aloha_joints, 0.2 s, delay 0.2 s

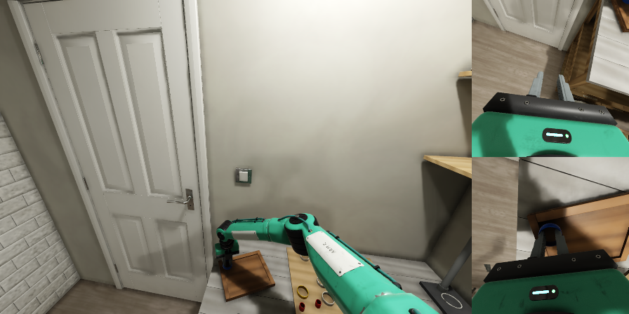R joints 70 25 -104 53 88 -61 42, 704 -245 807, -1 0 -100, -17 -99 1, 21. L joints 38 58 -92 125 -7 -52 76, 434 190 863, 63 -27 -73, -40 -91 -1, 30. Torso joints 774. Base. Camera 141 -37 1605, 85 -38 -35, -41 -91 0
[0.661, 1.010, -1.611, 2.182, -0.115, -0.903, 1.319, 0.27, 1.214, 0.428, -1.818, 0.932, 1.529, -1.069, 0.725, 0.19, 0.774, 0.000, 0.000, 0.000]

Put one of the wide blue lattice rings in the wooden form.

[0.661, 1.010, -1.611, 2.182, -0.115, -0.903, 1.319, 0.27, 1.209, 0.429, -1.815, 0.923, 1.530, -1.067, 0.714, 0.22, 0.774, 0.000, 0.000, 0.000]
